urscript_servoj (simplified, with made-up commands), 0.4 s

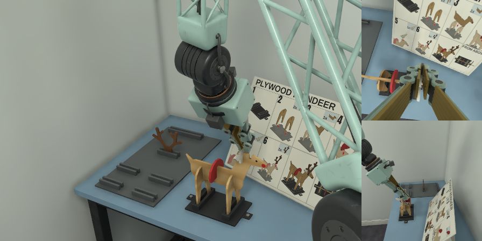R joints 34 35 137 68 -28 -15, 464 -465 220, 0 -52 -85, -100 -2 1, 5. Torso joints 162. Camera -16 448 845, 53 -71 -47, -82 -56 -8
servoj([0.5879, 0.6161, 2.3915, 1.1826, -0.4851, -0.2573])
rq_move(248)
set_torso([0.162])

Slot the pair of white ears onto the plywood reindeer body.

servoj([0.5855, 0.6173, 2.3925, 1.1807, -0.4901, -0.2541])
rq_move(226)
